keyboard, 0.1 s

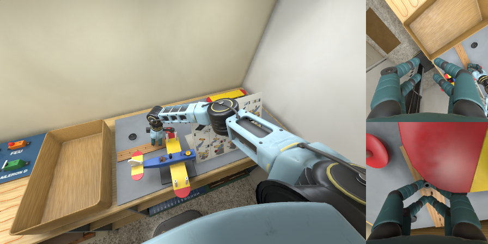R -149 647 389, -14 99 -1, 8 0 -100, 7, tips 19 -12 130, 19 12 131, -19 7 130, -19 -4 130. L -439 284 83, 0 100 0, 28 0 96, 26, tips 19 21 131, 19 -21 131, -19 -21 131, -19 21 131. Base. Head -21 50. Camera 699, 0 77 64, 100 0 0

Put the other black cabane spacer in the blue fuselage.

R> r14 x7
